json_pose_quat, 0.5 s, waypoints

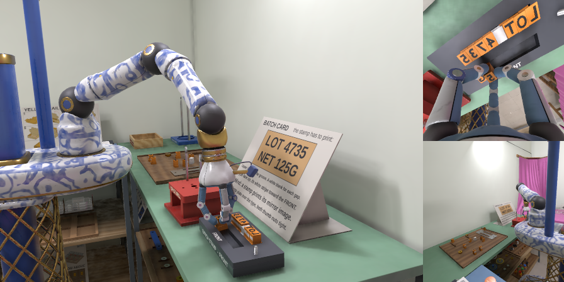R 386 -496 64, 4 -12 -99, -88 -48 2, 15, tips 0 -19 146, 8 5 142, -16 9 146. Base. Camera 99 -1294 422, 31 93 -18, 95 -32 -3
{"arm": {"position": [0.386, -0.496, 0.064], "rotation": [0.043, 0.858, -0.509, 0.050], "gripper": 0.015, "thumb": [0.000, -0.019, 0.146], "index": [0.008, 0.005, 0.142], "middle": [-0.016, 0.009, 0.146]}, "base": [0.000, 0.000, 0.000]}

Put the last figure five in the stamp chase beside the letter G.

{"arm": {"position": [0.388, -0.493, 0.057], "rotation": [0.052, 0.859, -0.508, 0.035], "gripper": 0.000, "thumb": [0.000, -0.010, 0.143], "index": [0.006, 0.004, 0.142], "middle": [-0.009, -0.001, 0.142]}}
